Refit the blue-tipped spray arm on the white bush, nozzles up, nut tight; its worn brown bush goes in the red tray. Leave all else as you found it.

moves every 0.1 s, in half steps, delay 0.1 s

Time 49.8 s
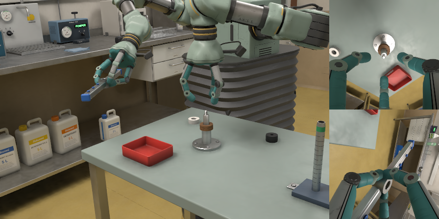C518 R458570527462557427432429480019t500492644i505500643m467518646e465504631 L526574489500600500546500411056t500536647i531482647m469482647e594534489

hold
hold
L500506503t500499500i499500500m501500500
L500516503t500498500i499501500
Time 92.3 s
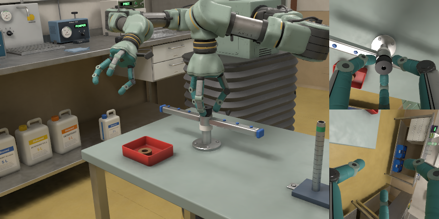C518 R458570527461558428432429480080t500452646i542524646m458524647e456533635 L526583489500600500598500519034t500525647i521488647m478488647e594541489

L502496501500456500500t500495500i495503499m505503499
Lt500495500i499500500m505503500
Lt500497499i495502498m504502498
Lt500492496i487506494m511506495
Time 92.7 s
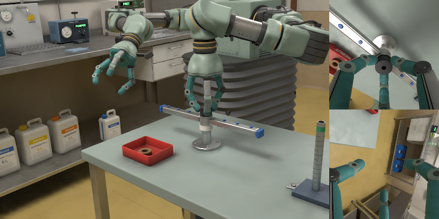C518 R458570527461558428432429480080t500452646i542524646m458524647e456533635 L526582489500600500588500547028t500521647i520489647m482489647e594544489

L500498503t500490495i483508492m513508493
L500496503500502500500i484508492
L500496503499512502500
L500496503500552500500i485507493
L500496503500598500500i486507493
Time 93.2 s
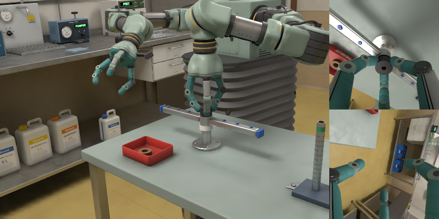C518 R458570527461558428432429480080t500452646i542524646m458524647e456533635 L526583489500600500590500543026t500521646i519490646m482490646e594543489

L500496503500628500500
L503496503500638500500
L503496503500638500500
L500496503498640499500t500490495i486509493m515507493
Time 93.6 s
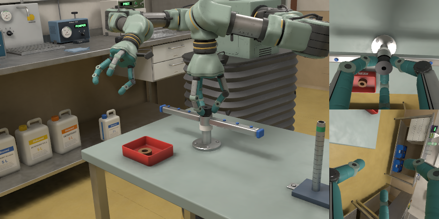C518 R458570527461558428432429480080t500452646i542524646m458524647e456533635 L526583489500600500594500467026t500520646i518489646m481490647e595540489

L500496503500640500500t500491496i487509493m514506493
L500496503500640500500t500489495i485510492m516507492
L502496504500638500500t500487494i483511491m518508491
L502496504498638499500t500486494i482512490m519509490
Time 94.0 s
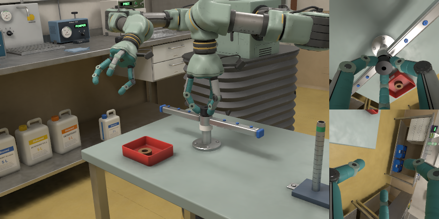C518 R458570527461558428432429480080t500452646i542524646m458524647e456533635 L526583489500600500535500406026t500520646i518489646m482490646e596535489

L502496504498640499500t500488495i484510492m516508492
L502496504500640500500t500490496i487509493m515507493
L503496503500640500500t500488495i485510492m517508492
L502496501500640500500t500486493i483511490m518508490
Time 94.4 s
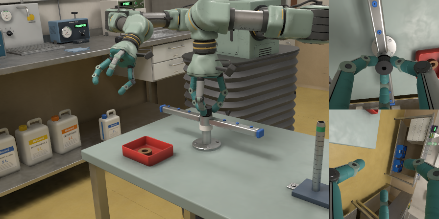C518 R458570527461558428432429480080t500452646i542524646m458524647e456533635 L526583489500600500450500413026t500521646i518490646m482490646e596531489

L502496501498640499500i482511490m519509490
L502496501498640499500
L503496503500640500500
L502496501500640500500
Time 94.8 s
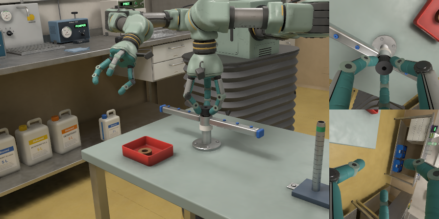C518 R458570527461558428432429480080t500452646i542524646m458524647e456533635 L526583489500600500401500483025t500521646i518490646m482490646e597528490

L502496501500638500500
L500496503498638499500
L500496503500640500500
L500496503500640500500
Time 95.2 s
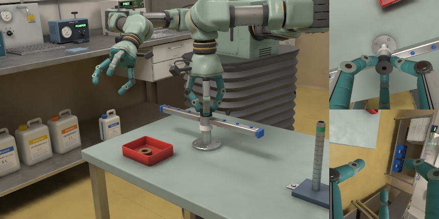C518 R458570527461558428432429480080t500452646i542524646m458524647e456533635 L526583489500600500424500565025t500521646i518490646m482490646e597525490

L502496501500640500500
L503496503500640500500
L502496501500640500500
L500496503500632500500t500489495i486509493m515506493
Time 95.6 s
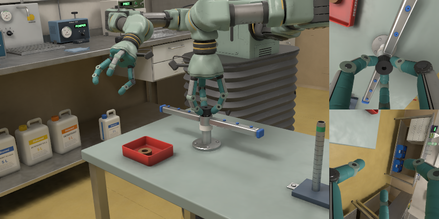C518 R458570527461558428432429480080t500452646i542524646m458524647e456533635 L526583489500600500501500600025t500521646i518490646m482490646e597522491

L500496503500588500500t500496499i495503498m505502498
L502496504499532502500t500501500i501500500m499500500
L502496504500460500500t500502500i502499500m498499500
L500496503500404500500t500503500i502499500m497499500
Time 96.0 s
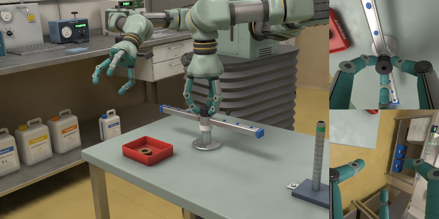C518 R458570527461558428432429480080t500452646i542524646m458524647e456533635 L526583489500600500546500589028t500522646i520489647m481490647e597520491

L500496503500370500500t500504500i503498500m497498500
L500496503500362500500t500505500i504496500m495497500
L503498503500360500500
L503498503500360500500i502498500
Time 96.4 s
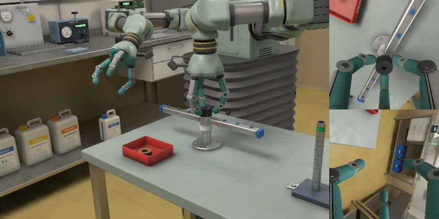C518 R458570527461558428432429480080t500452646i542524646m458524647e456533635 L526583489500600500471500596037t500527646i523487647m477487647e597522491

L502498501499360502500m499499500
L500496503499360502500
L500496503500360500500
L499496504500360500500
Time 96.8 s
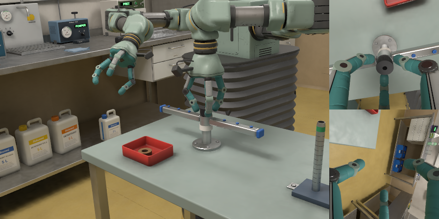C518 R458570527461558428432429480080t500452646i542524646m458524647e456533635 L526583489500600500407500538041t500528646i525486647m475486647e597525490

L500498503500360500500
L500498503500360500500
L502498504500360500500
L500496503500360500500
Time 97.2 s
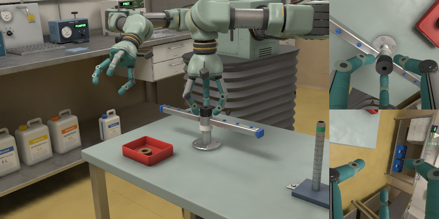C518 R458570527461558428432429480080t500452646i542524646m458524647e456533635 L526583489500600500412500453041t500528646i525486647m475486647e597529490

L502496504500360500500
L500496503499360502500
L500496503499360502500
L500498503500360500500
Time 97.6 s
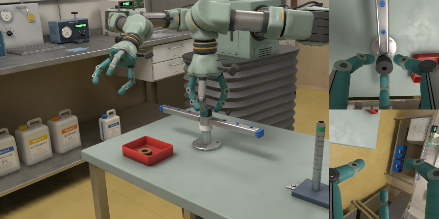C518 R458570527461558428432429480080t500452646i542524646m458524647e456533635 L526583489500600500481500402041t500528646i525486647m475486647e596532489

L500496503500358500500
L500498503500360500500
L500496503500360500500
L502498504500360500500
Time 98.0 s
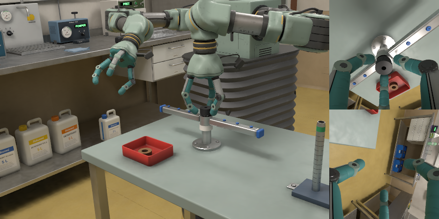C518 R458570527461558428432429480080t500452646i542524646m458524647e456533635 L526583489500600500564500423041t500528646i525486647m475486647e596536489

L500496503500360500500
L500498503499360502500t500497500i496502500m504502500
L500496503499360502500t500496500i495503500
L502498504500368500500t500496500m504502500
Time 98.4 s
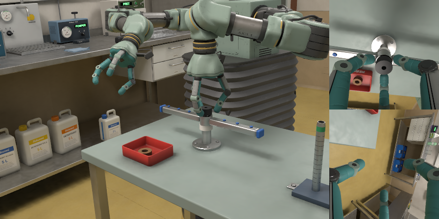C518 R458570527461558428432429480080t500452646i542524646m458524647e456533635 L526583489500600499600500500038t500527646i523487647m476487647e594540489

L502496504500410500500t500496500i495503500m505502500
L502498501500456500500t500496500i495503500m504502500
L502496501t500496500i499500499m504503500
Lt500496500m500501500
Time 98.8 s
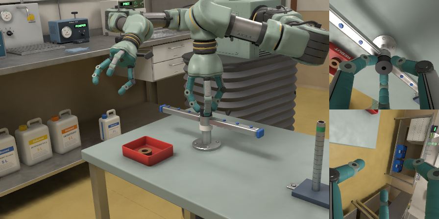C518 R458570527461558428432429480080t500452646i542524646m458524647e456533635 L526583489500600500587500550029t500522646i520489648m481488647e594544489

Lt500497499i493503497m505503498
Lt500493496i485508494m511507494
L500498503500502500500t500491495i483510492m515509492
L500498503500512500500t500490495i483510492
L500496503500552500500t500488495i482510491m516508492
L502496501500598500500t500491496i485508493m514506493
